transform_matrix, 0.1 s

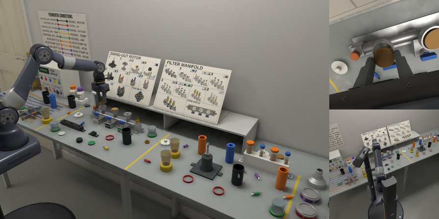R 586 -161 136, 0 0 -100, 0 -100 0, 39. Base. Camera -570 -1403 853, 75 50 -43, 55 -84 -1
matrix: 1.000 0.005 0.004 0.586 0.005 -1.000 0.002 -0.161 0.004 -0.002 -1.000 0.136; gripper: 0.039
base: 0.000 0.000 0.000

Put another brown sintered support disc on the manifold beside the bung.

matrix: 1.000 0.005 0.004 0.586 0.005 -1.000 0.001 -0.161 0.004 -0.001 -1.000 0.133; gripper: 0.031
